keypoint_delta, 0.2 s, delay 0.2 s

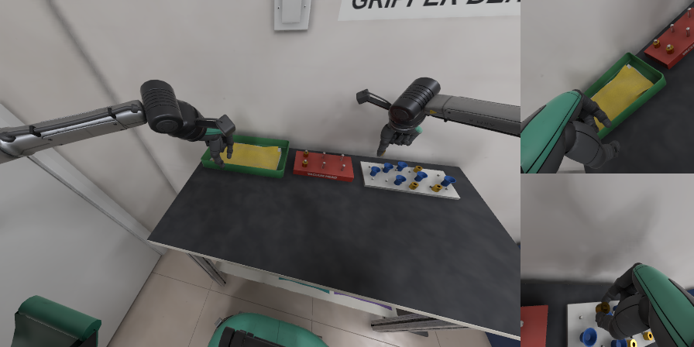R 364 363 425, 0 100 -1, 73 1 68, 5, tips 15 32 124, 16 59 126, 7 45 64, -10 42 57, -21 41 52. L -112 318 358, 0 100 0, -36 0 -93, 12, tips 15 -27 124, 15 -66 126, 6 -43 74, -10 -40 66, -21 -39 60. Base. Head 14 35. Camera 447, -4 73 68, 100 5 0

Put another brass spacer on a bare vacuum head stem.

R433499516504500503497500495t503508498i501492498m500500500r500500500l501500500 L500500500498500496502500504t500500500i500500499m500500500r500500499l500500500 B500500500
